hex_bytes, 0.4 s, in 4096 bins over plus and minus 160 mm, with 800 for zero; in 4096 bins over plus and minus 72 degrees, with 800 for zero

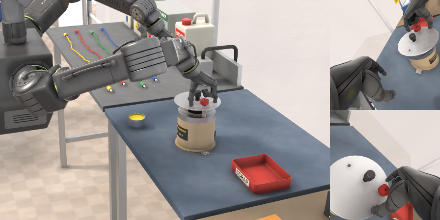R 132 667 1542, 0 100 0, 93 0 38, 45, tips 13 0 104, 12 80 105, 5 36 62, -8 34 55, -18 33 50. L 33 618 1751, 0 100 0, -99 0 13, 25, tips 12 -13 104, 13 -66 105, 5 -36 63, -8 -34 55, -18 -33 50. Base. Camera 836, 1 41 91, 100 -2 0

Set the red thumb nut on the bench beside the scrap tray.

7FE80780A8008008007368008008008077F28028008008008008008008008008008087FC7FF800800800B10800800800800800800800800800800800800800800800800800800
